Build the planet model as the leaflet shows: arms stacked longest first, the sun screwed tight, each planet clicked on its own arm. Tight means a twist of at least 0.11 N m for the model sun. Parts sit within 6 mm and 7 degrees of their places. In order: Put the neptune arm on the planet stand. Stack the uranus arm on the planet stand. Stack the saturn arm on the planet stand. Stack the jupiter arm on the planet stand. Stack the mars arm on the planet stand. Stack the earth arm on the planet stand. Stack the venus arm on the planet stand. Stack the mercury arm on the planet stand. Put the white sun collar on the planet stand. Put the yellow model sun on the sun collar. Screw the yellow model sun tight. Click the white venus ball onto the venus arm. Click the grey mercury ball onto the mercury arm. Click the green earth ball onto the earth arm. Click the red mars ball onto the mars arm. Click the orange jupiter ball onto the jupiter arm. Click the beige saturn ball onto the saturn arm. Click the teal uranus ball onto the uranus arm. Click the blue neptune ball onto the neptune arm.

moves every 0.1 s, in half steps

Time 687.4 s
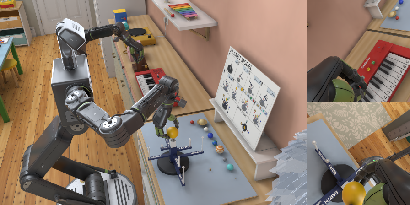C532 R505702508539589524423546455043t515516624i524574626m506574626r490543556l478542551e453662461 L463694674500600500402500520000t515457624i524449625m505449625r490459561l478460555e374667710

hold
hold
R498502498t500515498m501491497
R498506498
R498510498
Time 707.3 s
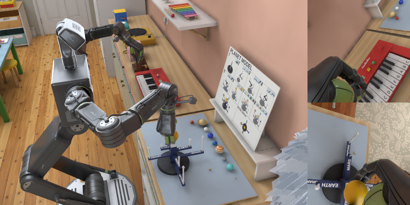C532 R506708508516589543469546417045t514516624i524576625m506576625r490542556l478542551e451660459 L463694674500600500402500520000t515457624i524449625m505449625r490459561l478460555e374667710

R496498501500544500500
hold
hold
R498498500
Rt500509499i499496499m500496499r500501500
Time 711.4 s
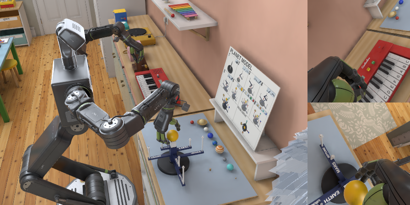C532 R506708508536589528428546448059t515510624i524584625m506584625r490540566l478539559e453663460 L463694674500600500402500520000t515457624i524449625m505449625r490459561l478460555e374667710

R498500502500514500500
R497498503500536500500i500495500m500495500
R497498503500562500500t500504500i500495500m500495500
R497498505500590500500t500499500i500495500m500495500
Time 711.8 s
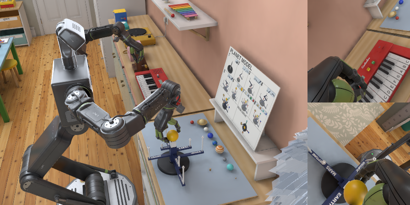C532 R505708509543589514414545475048t514515624i524578625m506578625r490540566l478539559e454663461 L463694674500600500402500520000t515457624i524449625m505449625r490459561l478460555e374667710

R498498508500608500500i500495500m500495500
R500498510500616500500t501501500i500499500m500499500e505490505
R504498511500620500500t501507500i500498500m500498500r500500499l501500499
R506498510500620498500t501511499i499496499m500496499r500500497l501500497
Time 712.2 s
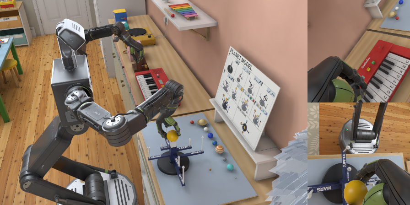C532 R506708509538589476425545549047t515515624i524577626m506577626r490540565l479539559e455662462 L463694674500600500402500520000t515457624i524449625m505449625r490459561l478460555e374667710

R507498506500620498500t501512498i499494499m500494498
R507498504500618500500t500512498i499493499m500493498r500500497
R508498502502620500500i499492499r500500497l501500498e491496494
R508498500500618500500l501501498e491496494
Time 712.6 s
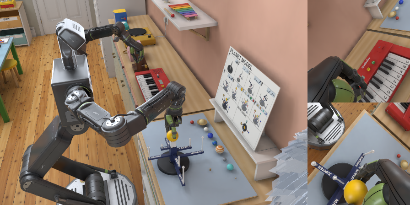C532 R506708510504590456491544589045t515517624i524577625m506577625r490540561l479539556e455662462 L463694674500600500402500520000t515457624i524449625m505449625r490459561l478460555e374667710

R509498498500618500500t500511499r500500497l500501498e491498494
R509498496500620500500r500500497l500500498e488500491
R508498493500620498500e486498491
R506498493500618498500i499493499r500501497l500501498e486498491
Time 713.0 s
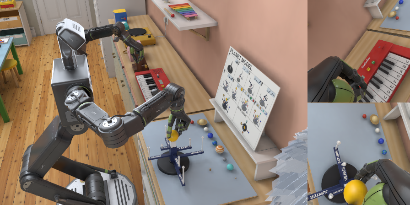C532 R507708509468589468563545564045t515516624i524576625m506577625r491540559l479540553e452662460 L463694674500600500402500520000t515457624i524449625m505449625r490459561l478460555e374667710

R504498491500620500500e486498491
R502498490500620500500
R500498490500620500500
R498498489500620500500r499501499l500501499
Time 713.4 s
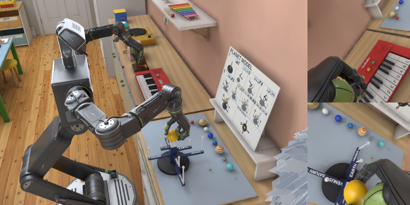C532 R507708509455589505589546492045t515516624i524576625m506577625r491541557l479541552e450662458 L463694674500600500402500520000t515457624i524449625m505449625r490459561l478460555e374667710

R496498489500620500500
R494498490500620500500e496492499
R491498492500620500500
R491498494500618500500
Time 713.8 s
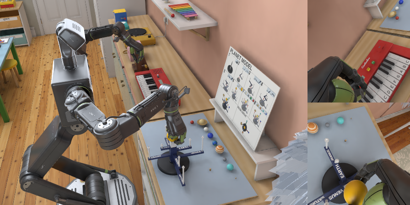C532 R507708508475589539549546426045t515516624i524576625m506576625r490542556l478542551e449662458 L463694674500600500402500520000t515457624i524449625m505449625r490459561l478460555e374667710

R489498496500618502500
R488498497500618502500
R490498500500616500500e510490508
R489498502500600500500
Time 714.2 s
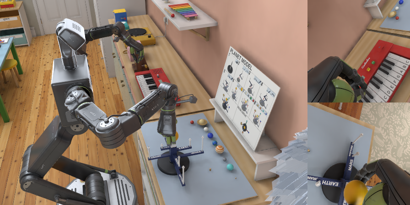C532 R506708508512589545476547415045t515516624i524576625m506576625r490542556l478542551e450661459 L463694674500600500402500520000t515457624i524449625m505449625r490459561l478460555e374667710

R491498502500578500500
R496498501500544502500
hold
R498498500500502500500
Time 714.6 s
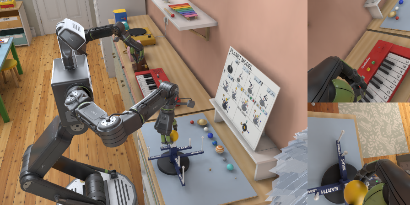C532 R506708508523589540453546424045t515516624i524576625m506576625r490542556l478542551e451660460 L463694674500600500402500520000t515457624i524449625m505449625r490459561l478460555e374667710

hold
hold
R500498500500494500500t501509499i499495499m500496499r500501500
R500498498500486500500t500503500i500498500m500498500
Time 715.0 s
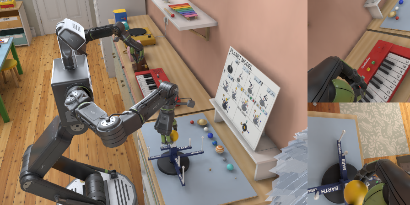C532 R506708508522589541456546423045t515516624i524576625m506577625r490542556l478542551e451661459 L463694674500600500402500520000t515457624i524449625m505449625r490459561l478460555e374667710

R502498498500464500500t500499500i500501500m500501500r500499500
R504498499500438500500t500497500i500503500m500503500r500499500
R507498497500412500500t500495500i500505500m500505500
R508498500500392498500t500493500i500508500m500507500r500500503l501498502e489500494
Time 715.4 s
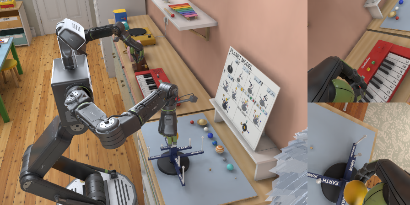C532 R506708508504589546491547412051t515513625i524579625m506580625r490541556l478542551e450662459 L463694674500600500402500520000t515457624i524449625m505449625r490459561l478460555e374667710

R508498502500382498500t500496500i500505500m500505500r500499503l501497503e493500496
R507498504500380498500r500499507l500499504e495502497
R507500506500382500500l500499503e497502497
R505500507498380498500
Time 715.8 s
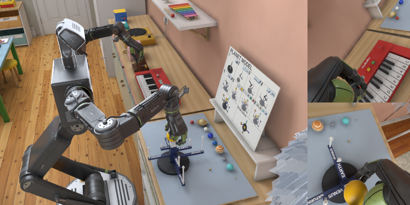C532 R507708509464588530569547445060t515509625i524584625m506584625r490540563l478539555e449662458 L463694674500600500402500520000t515457624i524449625m505449625r490459561l478460555e374667710

R502498509498380498500r500500502l500500502
R500498508500382500500r500500502l500500502
R500498510500380500500r500500502
R498498510500380498500r500500502l501500502e509498506
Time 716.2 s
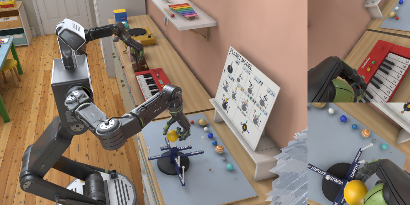C532 R507708509455589491587545519060t515509625i524584625m506584625r490540565l478539558e450663459 L463694674500600500402500520000t515457624i524449625m505449625r490459561l478460555e374667710

R496498509500380498500e507492506
R492498507500382500500l501500502
R490498506500380500500l500500501
R489498504500380498500
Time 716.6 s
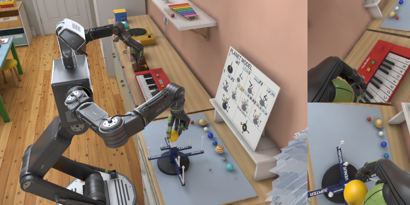C532 R506708510479589460541545580060t515509625i524584625m506584625r490540566l479539559e453662460 L463694674500600500402500520000t515457624i524449625m505449625r490459561l478460555e374667710

R489498502500380498500
R490498500500382500500e512500509
R490498498500382500500e507496506
R489500496500380500500e507498506
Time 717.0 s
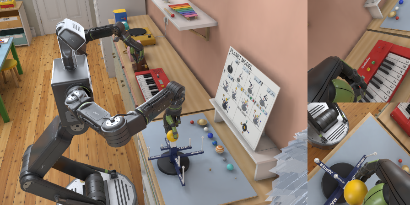C532 R506708509518589459465545582060t515509625i524584625m506584625r490540566l479539559e455662462 L463694674500600500402500520000t515457624i524449625m505449625r490459561l478460555e374667710

R489500494500380500500e503500503
R491498492500382500500e500498500
R496498491500382500500
R498498489500382500500
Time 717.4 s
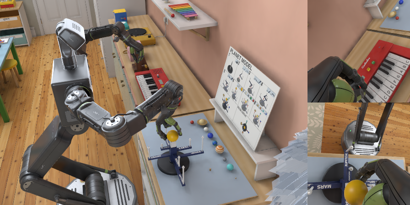C532 R506708509542589484418545534060t515509625i524584625m506584625r490540566l479539559e455662462 L463694674500600500402500520000t515457624i524449625m505449625r490459561l478460555e374667710

R498500489500380500500
R500498490500382500500
R500498492500400500500e491498494
R501498494500424500500
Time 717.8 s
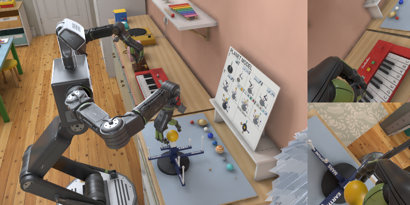C532 R505708508539589524422546457060t515509625i524584625m506584625r490540566l479539559e454664461 L463694674500600500402500520000t515457624i524449625m505449625r490459561l478460555e374667710

R500498498500458500500
R500500500500486500500
hold
hold
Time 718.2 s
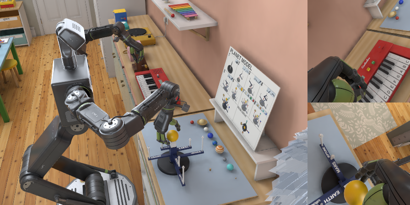C532 R506708508536589528428546447060t515509625i524584625m506584625r490540566l479539559e453664460 L463694674500600500402500520000t515457624i524449625m505449625r490459561l478460555e374667710

R498498500500506500500t500505500i500495500m500495500
R498498502500514500500
R497498503500536500500i500495500m500495500
R497498505500562500500t500504500i500495500m500495500
